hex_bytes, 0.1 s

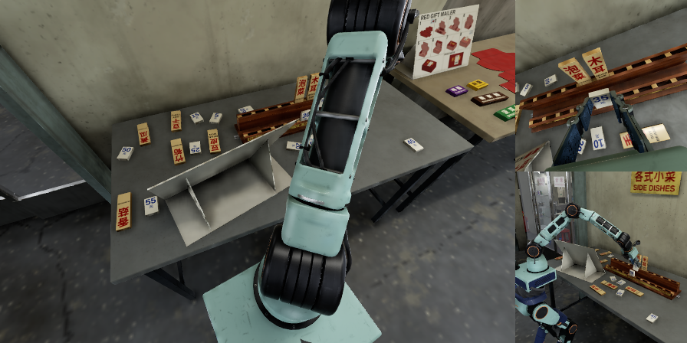R 263 494 747, -27 79 55, 94 8 34, 40. Base. Camera 1460, 0 80 60, 100 0 0

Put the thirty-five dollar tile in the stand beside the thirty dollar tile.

7D38328AA8077FD7F8C8F800800800
